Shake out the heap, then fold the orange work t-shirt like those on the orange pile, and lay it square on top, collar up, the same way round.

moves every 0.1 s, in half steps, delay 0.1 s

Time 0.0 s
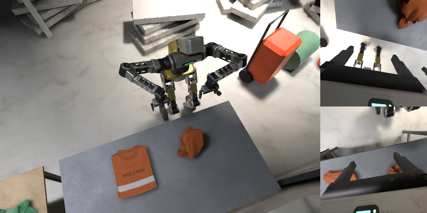C562 R489853432500600500594500535110e431789473 L575834446500600500406500465110e630792491

hold
E492510
E474534
E454561
E442577
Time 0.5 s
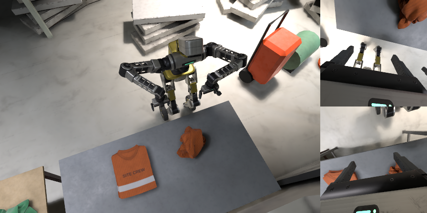C562 R489853432500600500594500535110e431789473 L575834446500600500406500465110e630792491

E446572
E465547
hold
hold
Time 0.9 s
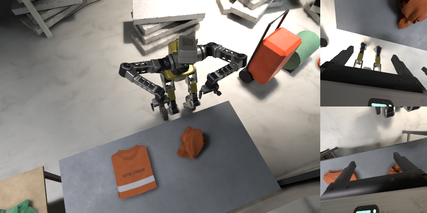C562 R489853432500600500594500535110e431789473 L575834446500600500406500465110e630792491

hold
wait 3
E501497
E508479
E519449
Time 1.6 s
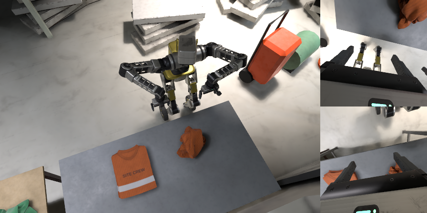C562 R489853432500600500594500535110e431789473 L575834446500600500406500465110e630792491

E529421
E534408
E530418
E520446
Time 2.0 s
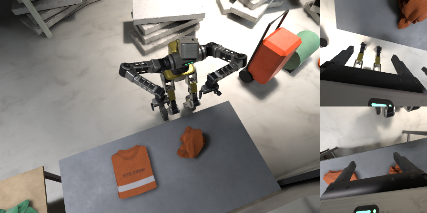C562 R489853432500600500594500535110e431789473 L575834446500600500406500465110e630792491

hold
hold
hold
hold
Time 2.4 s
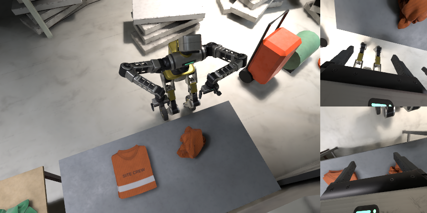C562 R489853432500600500594500535110e431789473 L575834446500600500406500465110e630792491

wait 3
R498500498
R494500495498504498500
R491500491496506496500
R485500487497508494500
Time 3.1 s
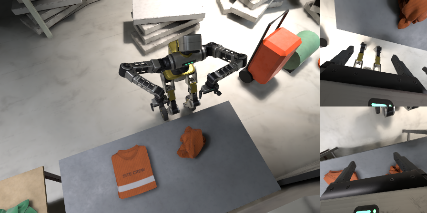C562 R488853431502600499594499533110e429791474 L575834446500600500406500465110e630792491

R480502480495512491500e481522514
R476504476493516489500e478528516
R474506473493516489500e477538514
R475510471493516487500e477544514
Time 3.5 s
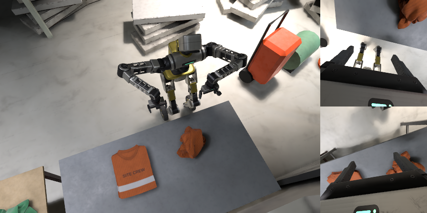C562 R483854426509599494597493523110e424798477 L575834446500600500406500465110e631792491

R475514469493518485500
R479520468494520483500
R483526466496518484500
R491532463498516482500e490570495
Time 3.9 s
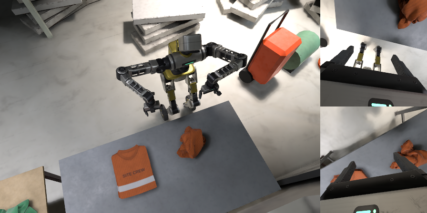C562 R479858418520597488598481510110e420811479 L575834446500600500406500465110e631792491

R502538462500514482500e498580482
R516544461502510484500e507584473
R530546461501506486500e517578466
R544544458501504486500e528572458
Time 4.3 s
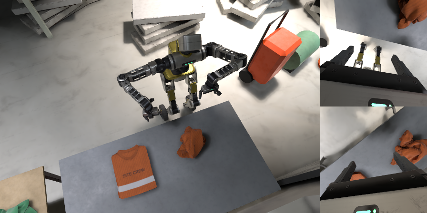C562 R482867410532594487595468502110e421829474 L575834446500600500406500465110e631792491

R558540459503500490500e539562448
R572536461503496494500e548552442
R584528462500492498500e556540437
R590522464498488500500e562528436
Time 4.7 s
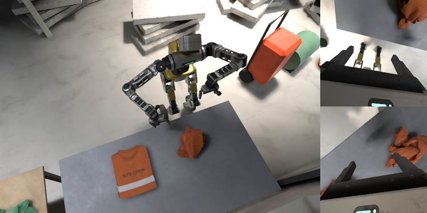C562 R497875401537592490593464504110e432841461 L575834446500600500406500465110e630792491

R594512467494486503500e566516438
R593502469491486509500e570502438
R591494471489486511500e572488441
R587488474487486513500e571480447
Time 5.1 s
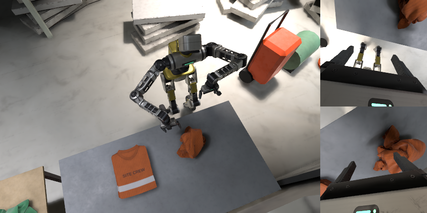C562 R518876394532594488594470516110e447842447 L575834446500600500406500465110e630792491

R579482477487486515500e567470454
R570476479484486517500e566468460
R562472480482488516500e561468468
R552472481482490516500e553464475
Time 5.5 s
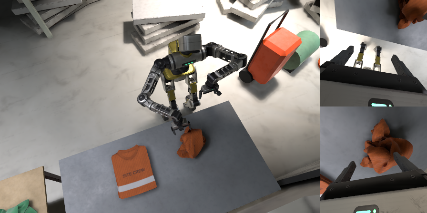C562 R532872390523596482595482527110e459837440 L575834446500600500406500465110e630792491

R542472484485492515500e546466480
R535474487485494511500e538468486
R527480489487496509500e529476491
R519484490489498507500e521480494
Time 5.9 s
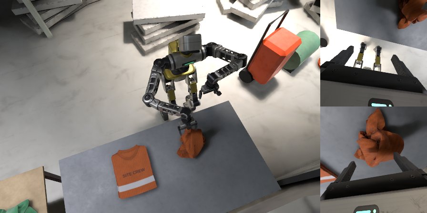C562 R541866386514595471594497534110e471828435 L575834446500600500406500465110e630792491

R513488495493498505500
R506494497
hold
R500500500
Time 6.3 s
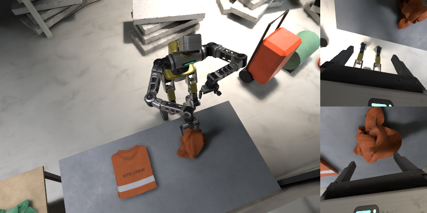C562 R543865385512594468594500535110e473826434 L575834446500600500406500465110e630792491

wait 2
R501510494500500500473
R503522486
R506536478
R507546473
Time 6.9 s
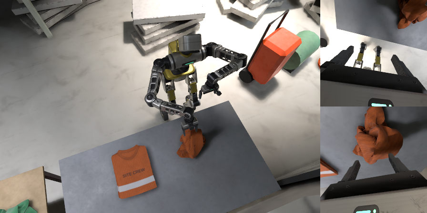C562 R544867384512594468594500535083e474827434 L575834446500600500406500465110e630792491

R507552473
R506552476
R508552479
R508552481
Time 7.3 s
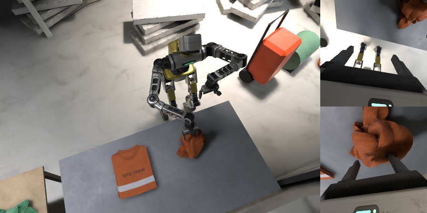C562 R545879378512594468594500535083e479833434 L575834446500600500406500465110e630792491

R506544484
R503530490
R500516496500500500497
R500506500500500500496
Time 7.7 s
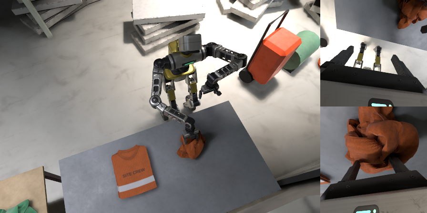C562 R546887375512594468594500535083e481835434 L575834446500600500406500465110e630792491

hold
R500500498500500500503
hold
hold
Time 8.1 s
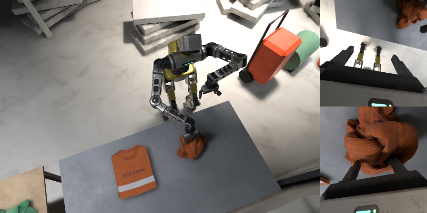C562 R546888375512594468594500535082e481836434 L575834446500600500406500465110e630792491

hold
hold
R500500500500500500490
R500500500500500500490
R500500500500500500490
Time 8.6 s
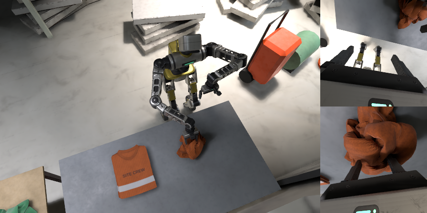C562 R547887375512594468594500535072e481835434 L575834446500600500406500465110e630792491

R500500500500500502490
R500500500500500502490
R500500500500500500490
R498500500500500500490
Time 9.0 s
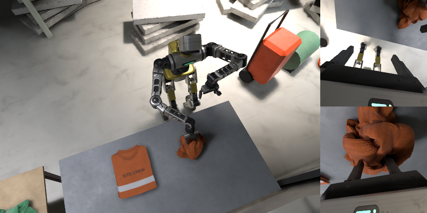C562 R547887375512594468594500535052e481835434 L575834446500600500406500465110e630792491

R498502500500500500490
R500502500500500500490
R500500500500500500490
R500500500500500500490
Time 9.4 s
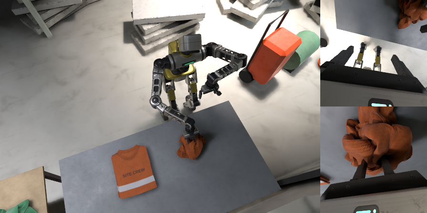C562 R546888375512594468594500535032e481835434 L575834446500600500406500465110e630792491

R500500500500500500490
R500500500500500500490
R500500500500500500490
R500500500500500500490
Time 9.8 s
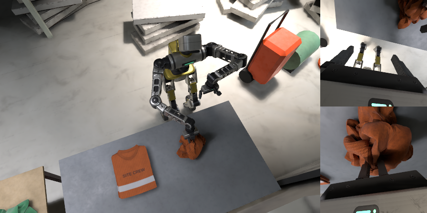C562 R546887375512594468594500535014e481835434 L575834446500600500406500465110e630792491

R500500500500500500493
R500500500500500500494
R500500500500500500495
R500500500500500500495
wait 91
R502478502496500498500 L506502501498502500500
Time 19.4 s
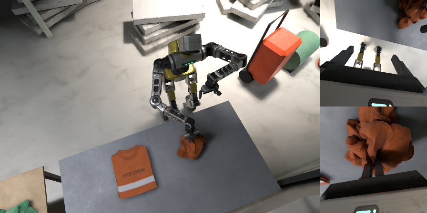C562 R546887375512594468594500535009e481835434 L575834446500600500406500465110e630792491

R502454502492500497500 L514504499496504500500
R500426504490500497500 L522506500492508497500
R501408506488500495500 L526510499490510497500
R501400508486500495500 L528510499490510497500
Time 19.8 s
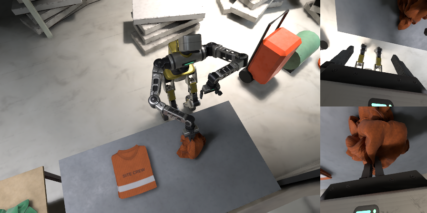C562 R546878375513592464594500535009e478832434 L578835446501600497405500468110e633793492

R501400508484500494500 L528510499490510497500
R501398508484500494500 L526512499490510497500
R503398508484500494500 L526512499490510497500
R503398508485500492500 L528512499490512497500
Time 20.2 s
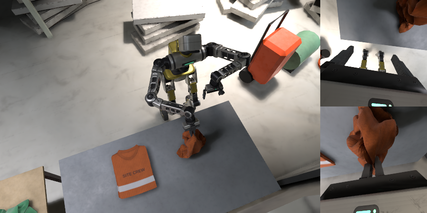C562 R547853377518586452594500535009e474821434 L585838445503599488403500477110e640795497

R501400508485500492500 L526512499490510497500
R503398508483500492500 L526514499490510499500
R505398509479500492500 L526514499488510499500
R505398511475500492500 L526514497488510499500
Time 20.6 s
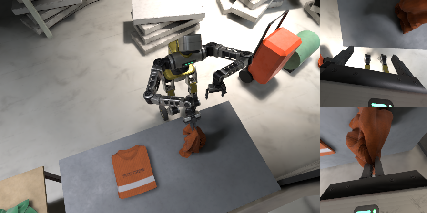C562 R547831379522578441594499535009e472813435 L591841445502598480401499485110e646798501

R505396511475500492500 L524516496488510499500
R505396511477500492500 L524516498488510499500
R507398511477500492500 L524516498488510499500
R507396513475500490500 L524516496488510499500
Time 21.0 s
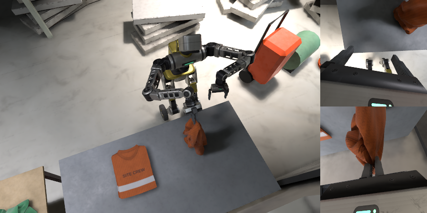C562 R548811381526566430594500535009e472807436 L596844444502596472400499491110e650801505

R505396513475500490500 L524518496488510499500
R505396513475500492500 L524518498488510499500
R505396513475500492500 L522516498488510499500
R505394513473500489500 L522516498488510501500
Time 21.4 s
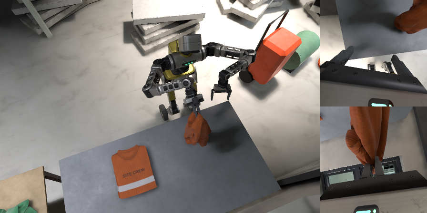C562 R550785384531548418594500535009e473797439 L602848444500593462400500500110e656806513

R505394513473500489500 L520516498488510501500
R505394513473500489500 L520516498488510501500
R505394513471500489500e513474509 L520516498488508501500
R503394514471500489500e513476509 L520516498488508503500
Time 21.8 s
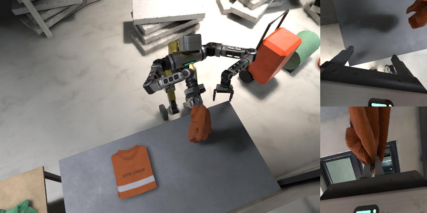C562 R551762387534528410594500535009e476790441 L606852443496589454400500508110e660811520

R503394514471500489500 L518514498488510503500
R503392514471500489500 L518514500488510501500
R503394514471500489500 L518516500490508501500
R502394516469500489500 L518516498490508501500
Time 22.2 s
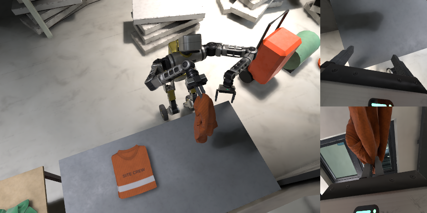C562 R551738390535505406594500535009e479783445 L610855443491584446401499515110e663815527

R504398517471500489500 L516514498488510501500
R503416512477500492500 L512510499490508501500
R501440510482500494500 L510508501494504501500
R500468504490500495500 L504504500496502500500
